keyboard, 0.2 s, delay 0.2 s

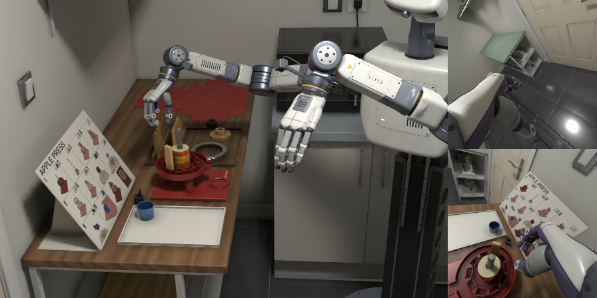R -235 826 1807, 14 96 -23, -81 -2 -59, 23, tips 15 28 124, 24 66 125, 7 65 125, -10 40 66, -21 39 59. L 131 642 1207, 0 100 0, 59 0 81, 96, tips 15 12 123, 21 -106 124, 4 -106 125, -13 -107 122, -28 -104 102. Base. Camera 1059, -2 46 89, 100 4 0

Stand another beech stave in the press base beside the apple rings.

R> a10 f16 w35 e8 x1
